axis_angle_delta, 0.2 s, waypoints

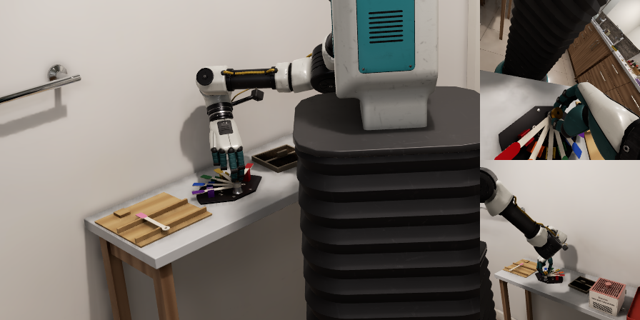R 323 -414 53, 0 1 -100, -26 97 0, 17, tips 15 30 124, 24 63 125, 6 61 125, -10 40 63, -21 39 57. Base. Camera 81 1389 840, 12 -92 -38, -99 -9 -9

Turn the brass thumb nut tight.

position: 0.0 0.0 0.0; rotation: -0.02 -0.02 -1.00 13.0; gripper: 0.3; thumb: 0.1 1.3 -0.3; index: -0.1 -0.7 -0.2; middle: 0.0 -0.8 -0.3; ring: 0.0 0.0 -0.2; little: 0.1 0.0 -0.2
base: 0.0 0.0 0.0
